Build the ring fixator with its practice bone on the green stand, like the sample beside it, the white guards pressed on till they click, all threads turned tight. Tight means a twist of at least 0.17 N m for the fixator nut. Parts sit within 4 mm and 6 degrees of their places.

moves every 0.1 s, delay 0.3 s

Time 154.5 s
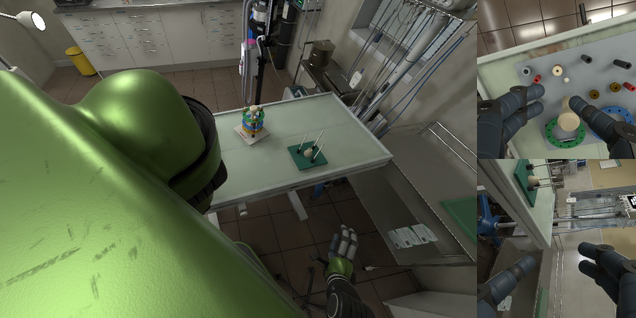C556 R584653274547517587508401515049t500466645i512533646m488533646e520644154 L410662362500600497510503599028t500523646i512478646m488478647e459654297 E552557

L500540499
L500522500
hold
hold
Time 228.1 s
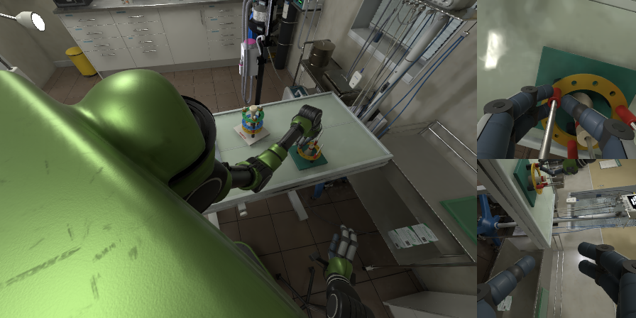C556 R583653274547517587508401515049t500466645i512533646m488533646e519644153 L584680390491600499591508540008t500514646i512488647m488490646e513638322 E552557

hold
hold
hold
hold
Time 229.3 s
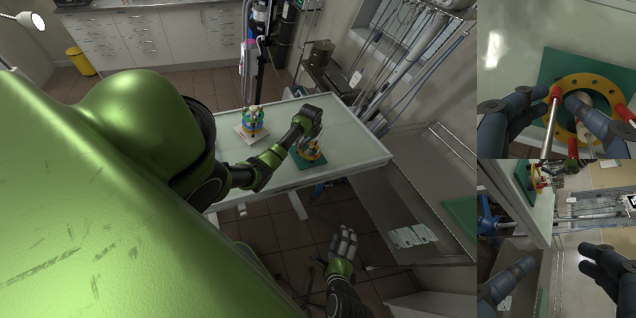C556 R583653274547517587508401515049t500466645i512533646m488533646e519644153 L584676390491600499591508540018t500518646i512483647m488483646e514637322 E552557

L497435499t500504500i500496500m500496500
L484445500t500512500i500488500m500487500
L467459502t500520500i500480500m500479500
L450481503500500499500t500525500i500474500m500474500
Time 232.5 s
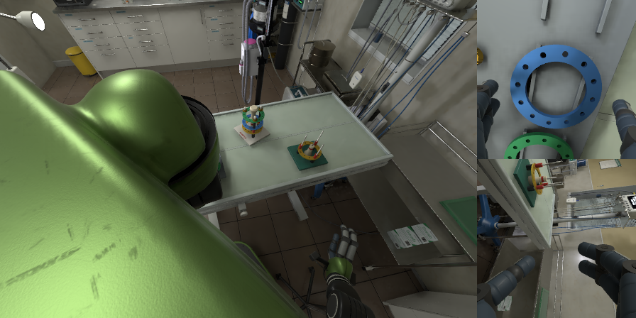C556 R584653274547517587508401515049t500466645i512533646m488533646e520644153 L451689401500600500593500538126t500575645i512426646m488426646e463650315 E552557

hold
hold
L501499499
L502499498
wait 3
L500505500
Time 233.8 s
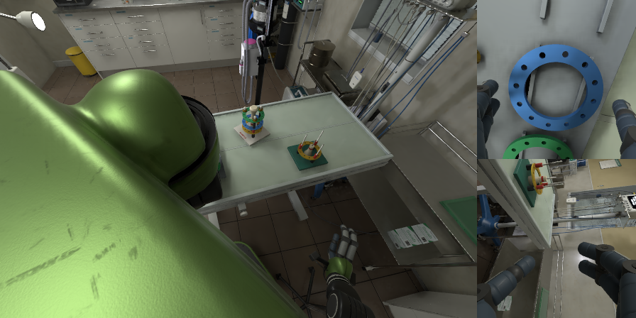C556 R584653274547517587508401515049t500466645i512533646m488533646e520644153 L451691401500600500593500538126t500575645i512426646m488426646e463650314 E552557

hold
Lt500496500i500505500m500505500
Lt500488500i500512500m500512500
Lt500488500i500512500m500512500
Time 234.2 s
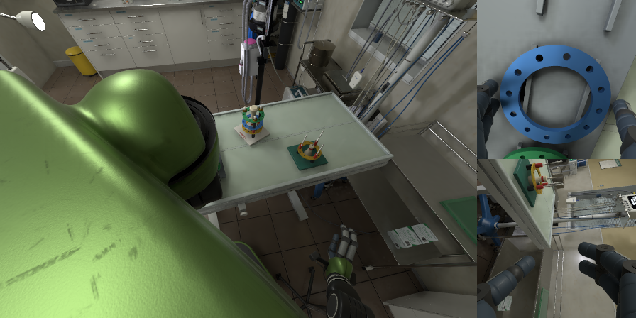C556 R584653274547517587508401515049t500466645i512533646m488533646e520644153 L451695401500600500593500538126t500575645i512426646m488426646e463650314 E552557

Lt500491500i500511500m500511500
Lt500493503i500505502m500504502
Lt500483506i500511504m500511504
Lt500474506i500517505m500517505
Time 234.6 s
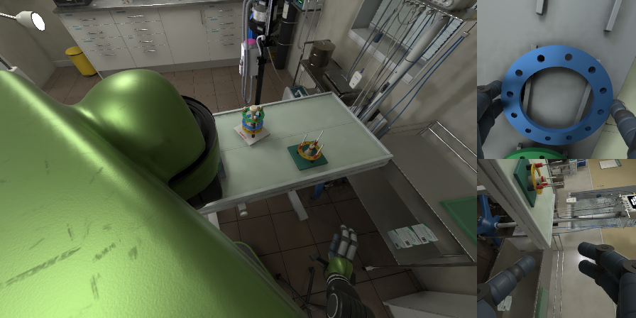C556 R584653274547517587508401515049t500466645i512533646m488533646e520644153 L451695401500600500593500538119t500570644i512434646m488434646e463650313 E552557

Lt500476505i500519504
L500498499t500475503i500522503m500521503
L500493499
L500486499
L500480499i500521503
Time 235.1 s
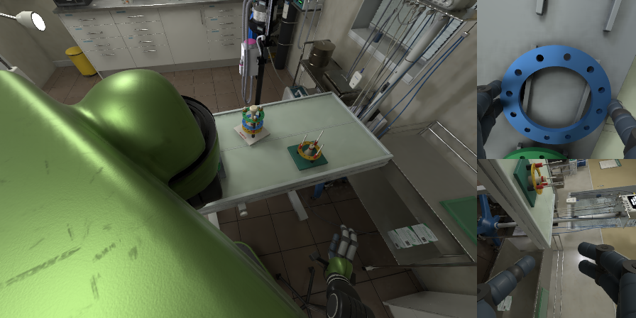C556 R584653274547517587508401515049t500466645i512533646m488533646e520644153 L451695401500600501593500538118t500567646i512433647m488433647e463650314 E552557

L500478499
L500483499
hold
hold
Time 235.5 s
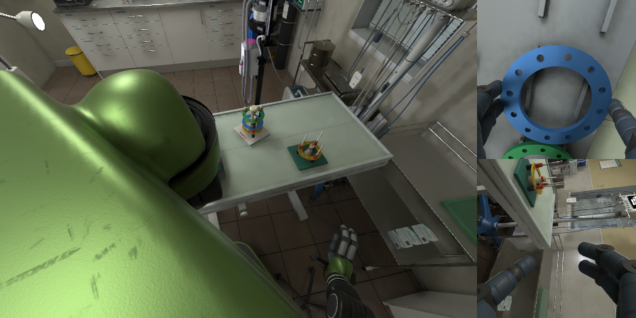C556 R584653274547517587508401515049t500466645i512533646m488533646e520644153 L451691401500600501593500538117t500568646i512434647m488434647e463650314 E552557

hold
L507485498
L515471498
L530461496
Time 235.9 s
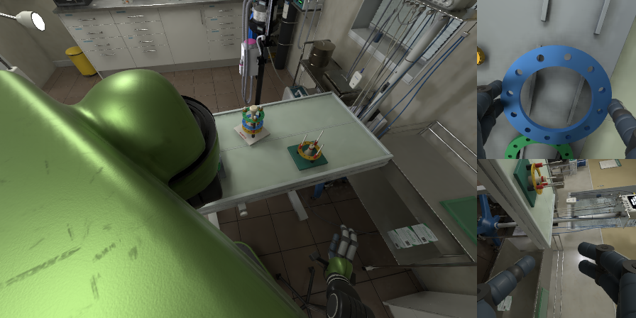C556 R584653274547517587508401515049t500466645i512533646m488533646e520644153 L451688401500600500593500538117t500568646i512434647m488434647e463650315 E552557

L543460495
L555464493
L560468493
L563473493
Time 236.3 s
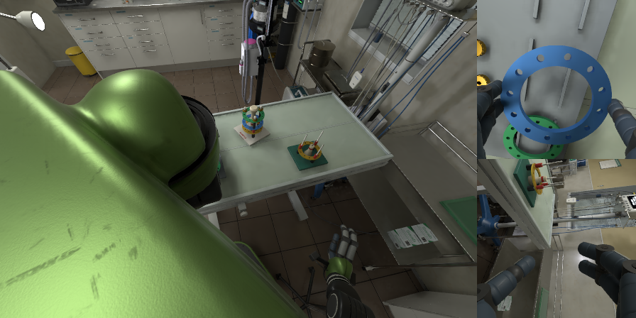C556 R584653274547517587508401515049t500466645i512533646m488533646e520644153 L460677400500600501593500538117t500568646i512434647m488434647e465650315 E552557

L564476493
L565478493
L565480492
L565481493
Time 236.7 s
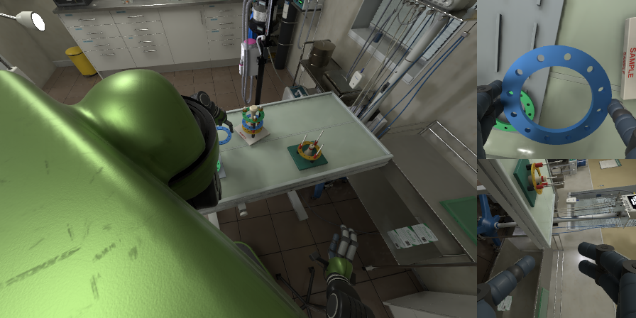C556 R584653274547517587508401515049t500466645i512533646m488533646e520644153 L481667398499600501593500538117t500568646i512434647m488434647e471650315 E552557

L566483493
L566484493500500499500
L566485492
L566486492
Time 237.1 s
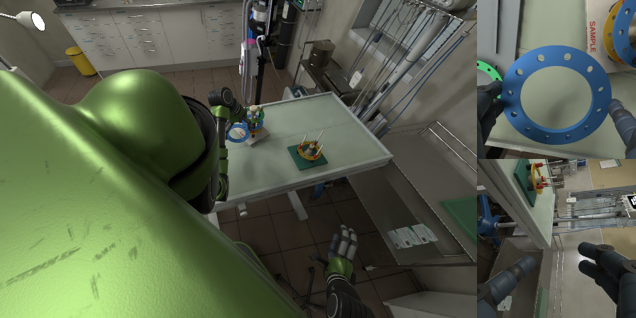C556 R584653274547517587508401515049t500466645i512533646m488533646e520644153 L501661396499600500593500538117t500568646i512434647m488434647e477650315 E552557

L567487492
L567487493
L567488492
L567489492
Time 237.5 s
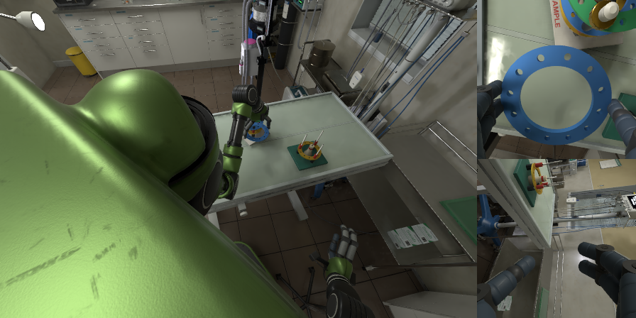C556 R584653274547517587508401515049t500466645i512533646m488533646e520644153 L525656394500600500593500538117t500568646i512434647m488434647e485648318 E552557

L567491492
L567492493
L567493493
L567494493
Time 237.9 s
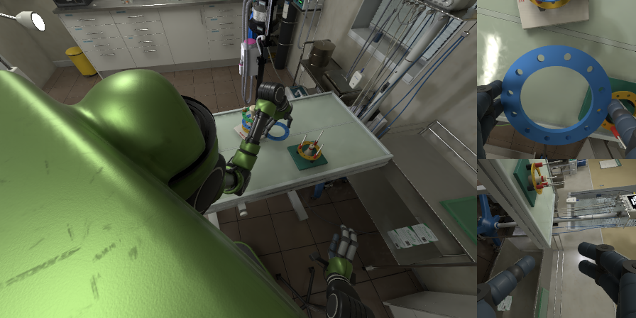C556 R584653274547517587508401515049t500466645i512533646m488533646e520644153 L549653391500600500593500538117t500568646i512434647m488434647e495645321 E552557

L567495492
L565497492
L562500493
L550505494
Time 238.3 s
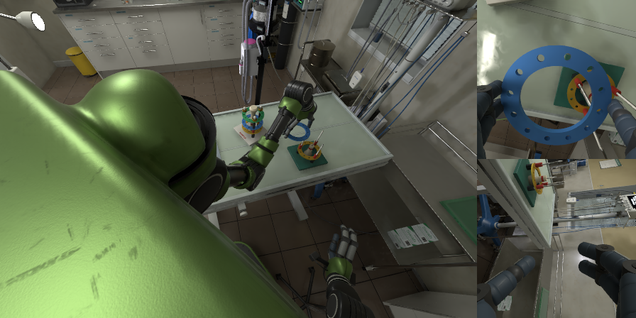C556 R584653274547517587508401515049t500466645i512533646m488533646e519644153 L575651388500600500593500538117t500568646i512434647m488434647e511638325 E552557

L535508496
L518507497
hold
hold
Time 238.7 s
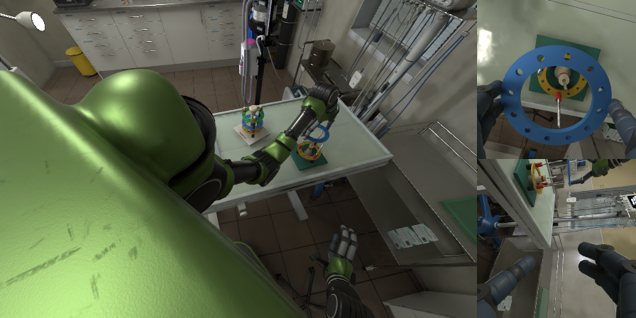C556 R583653274547517587509401515049t500466645i512533646m488533646e519644153 L593652386500600500593500538117t500568646i512434647m488434647e519632326 E552557

L499499500
hold
hold
L498503500501499500500
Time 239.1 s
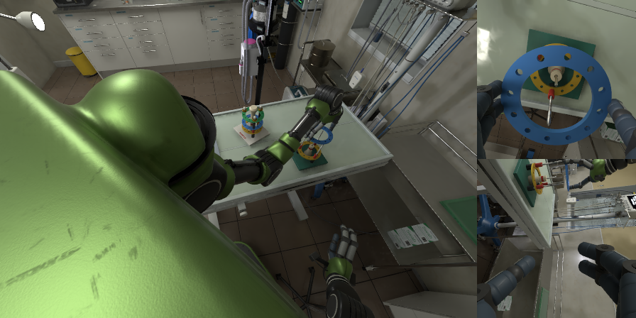C556 R583653273547517587508401515049t500466645i512533646m488533646e519644153 L596653386500600500593500538117t500568646i512434647m488434647e521631325 E552557

L498508501502499500500
L498512500
L498514500
L498519499
L499527499
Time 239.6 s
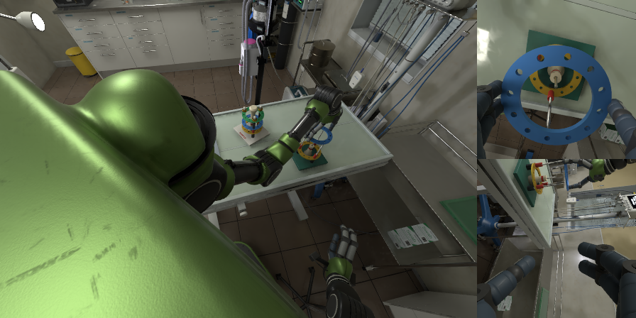C556 R583653273547517587509401515049t500466645i512533646m488533646e519644153 L596655386500600502592499539117t500568646i512434647m488434647e520632324 E552557

L499537499
L499544499
L499541499501500500500
L499532499
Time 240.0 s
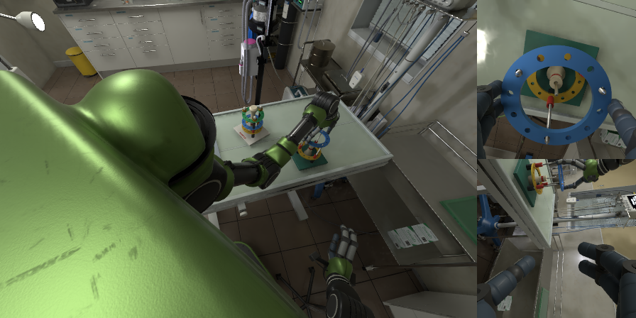C556 R583653273547517587509401515049t500466645i512533646m488533646e519644153 L596663387500600502592499539117t500568646i512434647m488434647e519634323 E552557

L500518499
hold
hold
hold
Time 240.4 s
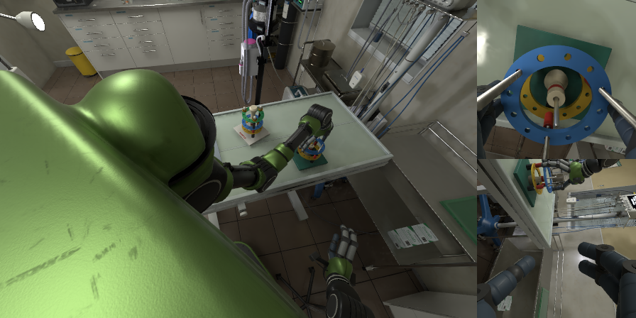C556 R583653273547517587509401515049t500466645i512533646m488533646e519644153 L596677386500600502592499539117t500568646i512434647m488434647e517636321 E552557

hold
L499499500
L498499500
hold
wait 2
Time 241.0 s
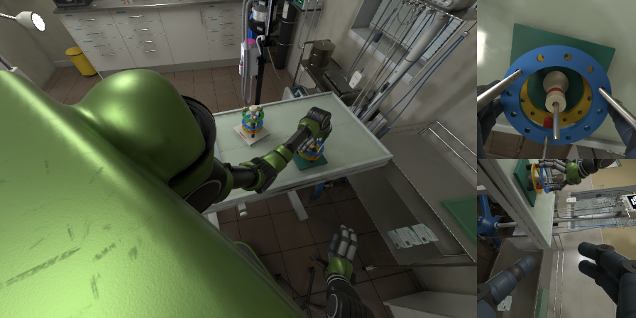C556 R583653274547517587509401515049t500466645i512533646m488533646e519644153 L596678387500600503592499539117t500567646i512433647m488434647e517636321 E552557

Lt500488503i500510502m500510502
Lt500499500i500500501m500500501
Lt500501500i500498500m500498500
Lt500503500i500497500m500497500
Lt500503500i500497500m500497500
Lt500505500i500495500m500496500
Lm500496500
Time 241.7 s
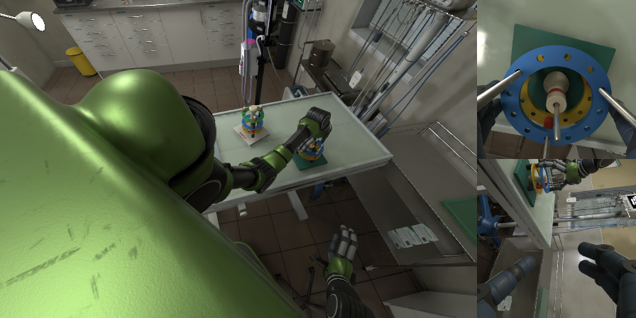C556 R583653274547517587509401515049t500466645i512533646m488533646e519644153 L596678387500600503592499539121t500569645i512431647m488431647e516636321 E552557

hold
hold
hold
hold
hold
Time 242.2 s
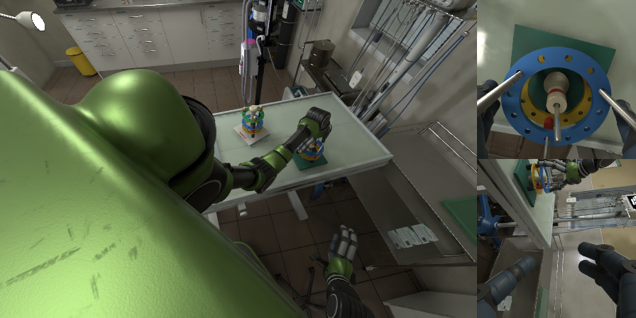C556 R583653274547517587508401515049t500466645i512533646m488533646e519644153 L596678387500600503592499539126t500575645i512426647m488426647e516637321 E552557

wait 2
L499491499
L499476499
L499458500
L499444500
L495436500499499501500t500491500i500509500m500509500
L487434501499496501500t500487500i500512500m500512500
L474440503499494501500t500488500i500511500m500511500
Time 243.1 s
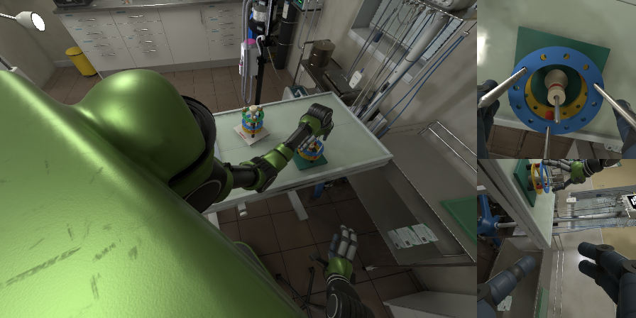C556 R583653274547517587508401515049t500466645i512533646m488533646e519644153 L596669387500600503592499539126t500575645i512426647m488426647e518635322 E552557

L459450506500493500500t500489500i500511500m500510500
L446463507499492501500t500488500i500511500m500511500
L437474509499492501500t500488500i500511500m500511500
L433483509499492501500t500489500i500511500m500511500
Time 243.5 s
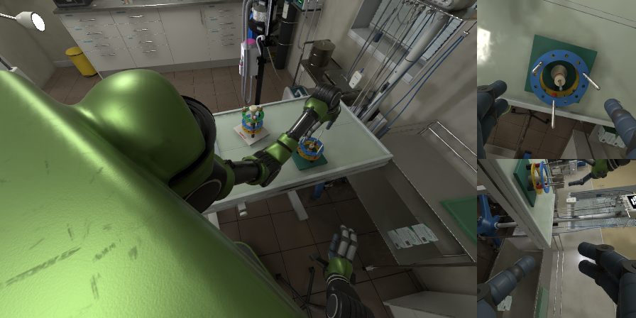C556 R583653274547517587509401515049t500466645i512533646m488533646e519644153 L590647388499600502590500543108t500563646i512438647m488438647e519632326 E552557

L432488510499492501500t500488500i500511500m500511500
L431493510499492501500t500488500i500511500m500511500
L432496510499492501500t500488500i500511500m500511500
L431500509499492501500t500488500i500512500m500511500
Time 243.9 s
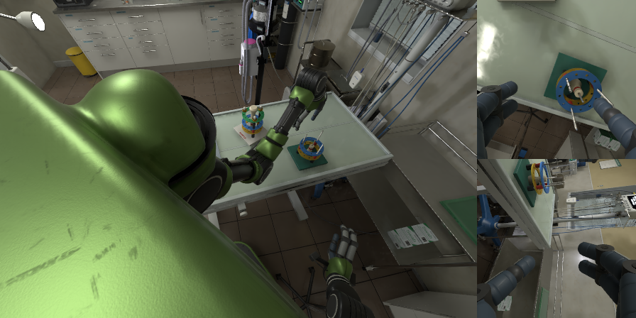C556 R583653273547517587508401515049t500466645i512533646m488533646e519644153 L572638391499600502586500550085t500551646i512449647m488449647e513634328 E552557

L431502509499492501500t500488500i500512500m500512500
L431504510499492501500t500488500i500512500m500512500
L432505510499492501500t500487500i500512500m500513500
L432506510500493501500t500488500i500513500m500513500
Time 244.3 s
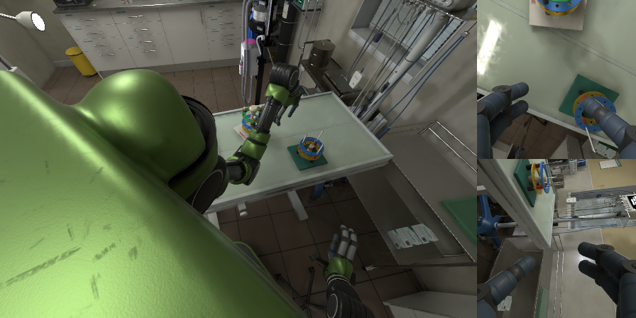C556 R584653274547517587508401515049t500466645i512533646m488533646e519644153 L545637395499600501580501560055t500535646i512464647m488463647e499640329 E552557

L432508509500493501500t500494500i500511500m500511500
L432509509500492501500t500496500i500506500m500506500
L432510509499492501500t500495499i500503499m500504499
L433511509499492501500t500498500i500502500
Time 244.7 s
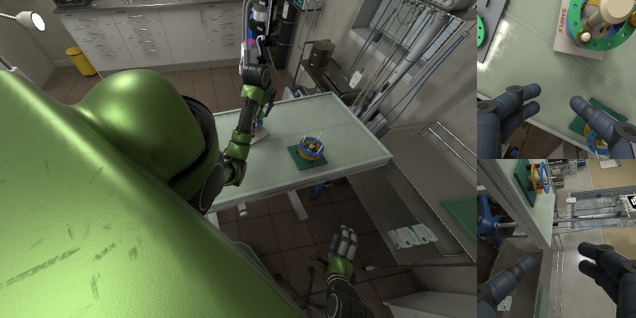C556 R584653274547517587508401515049t500466645i512533646m488533646e519644153 L524638399498600499575502566030t500522646i512476647m488475647e491642329 E552557

L433512509499492501500
L433514509499492501500t500501500i500501500m500501500
L433514509500492501500
L433515509500492501500
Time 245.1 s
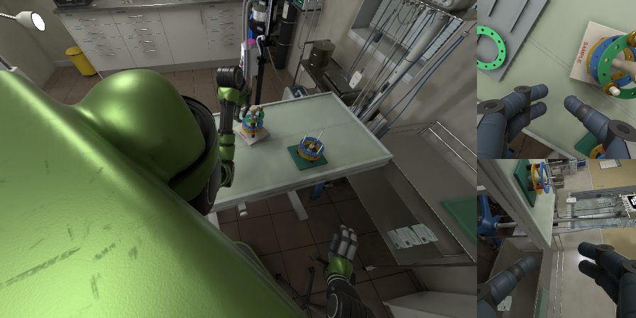C556 R584653274547517587508401515049t500466645i512533646m488533646e520644153 L500642403498600499568503573018t500517645i512482647m488482647e481644328 E552557

L434516509500492500500
L434517509499492500500
L434518509500492501500
L435519509500492501500
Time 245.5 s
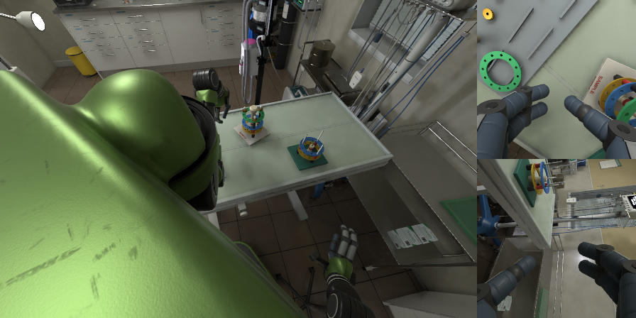C556 R584653274547517587508401515049t500466645i512533646m488533646e520644153 L477647406497600497561504579018t500518645i512483647m488483646e472645327 E552557

L435521508500492501500
L436522508499492501500
L436523508500493501500
L437525509500493501500
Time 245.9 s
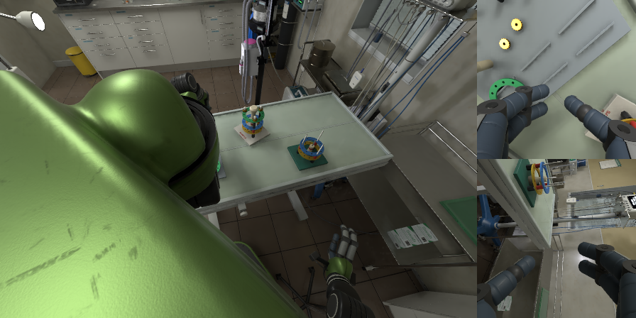C556 R584653274547517587508401515049t500466645i512533646m488533646e520644153 L451655411498600496552505585018t500518645i512483647m488483646e461644327 E552557

L438528508500492500500
L442531508500492500500
L446535507500492501500
L456535506500493501500
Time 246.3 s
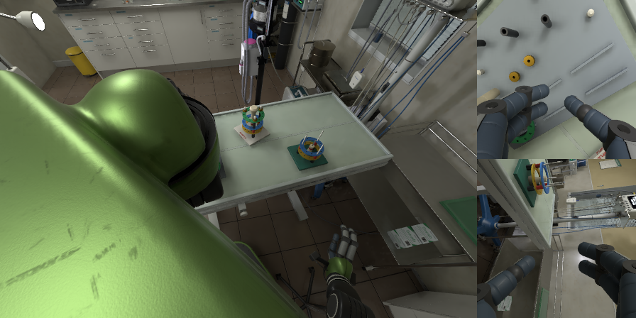C556 R584653274547517587508401515049t500466645i512533646m488533646e520644153 L431663414498600495545506589018t500518645i512483647m488483646e455641328 E552557

L470532504500495501500
L484523501500497501500
L494513500
hold
